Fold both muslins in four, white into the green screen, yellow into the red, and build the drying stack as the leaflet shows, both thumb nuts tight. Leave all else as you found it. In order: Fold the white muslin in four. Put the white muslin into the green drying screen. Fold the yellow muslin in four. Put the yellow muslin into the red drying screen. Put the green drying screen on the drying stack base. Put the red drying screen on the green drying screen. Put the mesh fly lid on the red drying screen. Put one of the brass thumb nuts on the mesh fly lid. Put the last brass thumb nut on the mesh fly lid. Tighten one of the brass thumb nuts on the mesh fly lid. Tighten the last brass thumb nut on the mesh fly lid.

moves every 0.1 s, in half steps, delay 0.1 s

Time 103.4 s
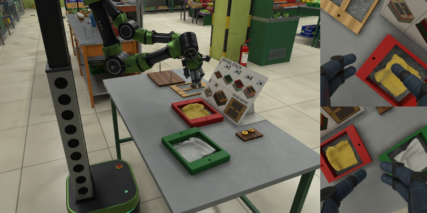C527 R540612524524597507496508400023t500480646i512519646m488519647e448587529 L548635603497597524579517442057t500538646i512463646m488463646e452567624

B499452455
B499447450
B498444447
B498442445
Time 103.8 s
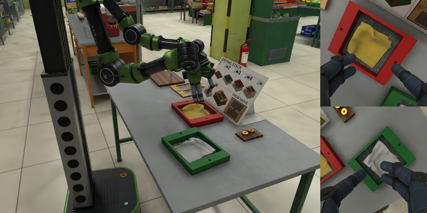C527 R536613482525597504482509402023t500480646i512519646m488519647e445588503 L555635559500597524571517431057t500538646i512463646m488463646e462567597

B498442445
B499443446
B499446448
B499450452
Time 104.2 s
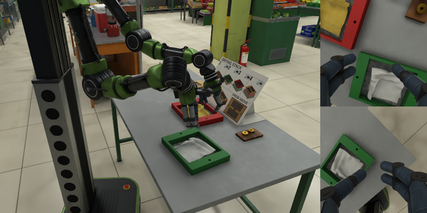C527 R524613436526597500467509406023t500480646i512519646m488519647e438588471 L555635508504597524559517421057t500538646i512463646m488463646e470567561

B499456458
B499463465
B500471472
B500479480
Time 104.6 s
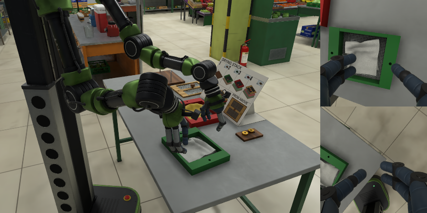C527 R511613403526597497456509411023t500480646i512519646m488519647e428588447 L550635472507597524549518414057t500538646i512463646m488463646e471567532

B500488489
hold
hold
hold
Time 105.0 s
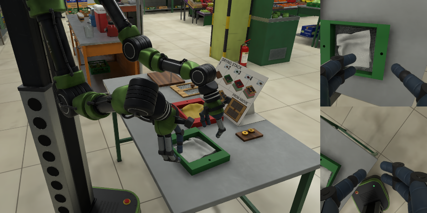C527 R507613396526597496453509412023t500480646i512519646m488519647e425588440 L548635463508597523546517413057t500538646i512463646m488463646e471567524

R496498502
hold
hold
hold
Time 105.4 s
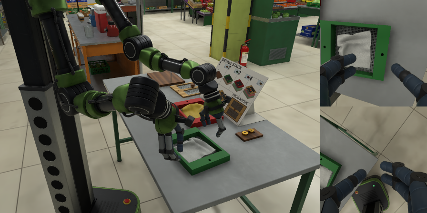C527 R507613397525597496453509412023t500480646i512519646m488519647e425588440 L548635464507597523546517413057t500538646i512463646m488463646e471567523

hold
hold
hold
R499504503e503506497 L497504503e503502497
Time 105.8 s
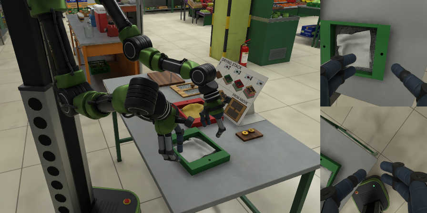C527 R507613397525597496453509412023t500480646i512519646m488519647e425588440 L548635464507597523546517413057t500538646i512463646m488463646e471567523

R498518501e503518497 L498516501e503514497
R497534499e503536497 L497534499e503532497
R498550501e502550499 L498550501e503546497
R499564503e500556500 L499566503e503552497
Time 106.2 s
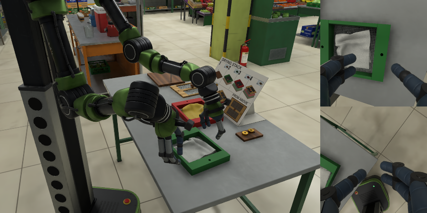C527 R507617396525597496453509412023t500480646i512519646m488519647e425592440 L548640464507597523546517413057t500538646i512463646m488463646e471571523

R499566503e498558501 L499568503e504554498
R497564503e500558500 L497564503e504554498
R497558503e502558499 L497556503e504554498
R497554503e502556499 L497554503e502554499
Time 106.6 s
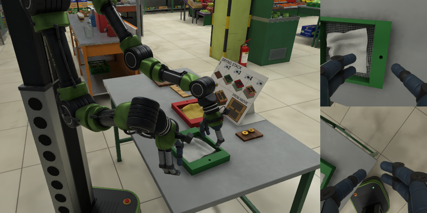C527 R507627396525597496453509412023t500480646i512519646m488519647e425599440 L548649464507597523546517413057t500538646i512463646m488463646e472578523

R497552503e502556499 L496552502e504554498
R499554503e504556498 L499554503e504554498
R499556503e502558499 L499556503e504554498
R498556501e504558498 L499556503e504554498
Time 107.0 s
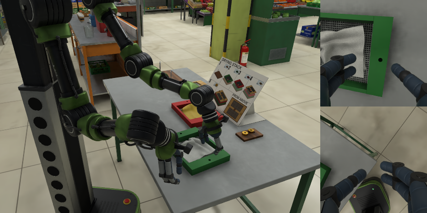C527 R507636397525597496453509412023t500480646i512519646m488519647e425608440 L548658464507597523546517413057t500538646i512463646m488463646e472587523

R498554501e503556497 L499554503e504556498
R498544501e505556496 L498544501e502556499
R499528503e505542496 L496528502e502544499
hold
